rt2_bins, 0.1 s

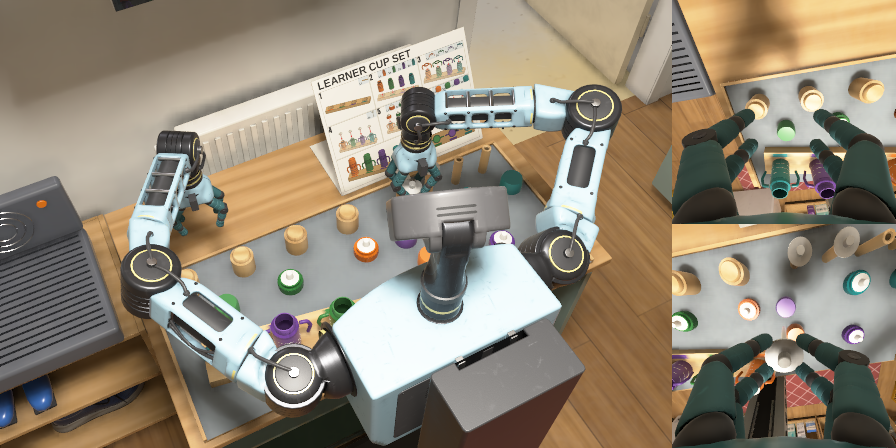R 433 -190 242, 1 -1 -100, -17 -99 1, 23, tips 19 -19 130, 19 20 130, -19 20 130, -19 -19 131. L 580 237 212, 0 0 -100, -18 -98 0, 60, tips 19 38 131, 19 -38 131, -19 -38 131, -19 38 131. Base. Camera -357 349 1403, 54 -24 -81, -45 -89 -3

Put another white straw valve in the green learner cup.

0 119 144 128 128 128 128 235 128 128 128 128 128 128 128 128 128 128 128 128 128 128 128 128 128 128 118 128 128 128 128 128 128 128 128 128 128 128 128 128 128 128
